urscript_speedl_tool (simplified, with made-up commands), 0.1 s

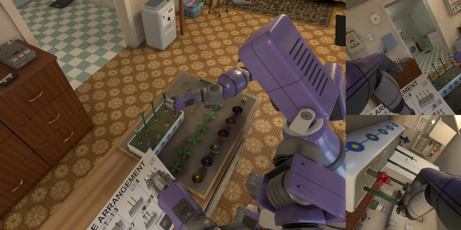R -87 753 687, -84 12 53, -54 -7 -84, 0, tips 15 37 124, 16 54 126, 6 44 69, -10 41 61. L -35 557 191, -23 88 42, 60 47 -65, 96, tips 15 12 123, 21 -106 124, 4 -106 125, -13 -107 122. Base. Camera 909, -5 78 62, 100 7 0

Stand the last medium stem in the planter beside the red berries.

right: speedl(in_tool([0.025, -0.002, 0.003, 0.00, 0.00, 0.00]), a=5)
right: rq_move(255)
right: set_thumb([0.000, 0.000, 0.000])
right: set_index([0.000, 0.000, 0.000])
right: set_middle([0.000, 0.000, 0.000])
right: set_ring([0.000, 0.000, 0.000])
left: speedl(in_tool([0.000, 0.000, 0.000, 0.00, 0.00, 0.00]), a=5)
left: rq_move(0)
left: set_thumb([0.000, 0.000, 0.000])
left: set_index([0.000, 0.000, 0.000])
left: set_middle([0.000, 0.000, 0.000])
left: set_ring([0.000, 0.000, 0.000])
set_base([0.000, 0.000, 0.00])
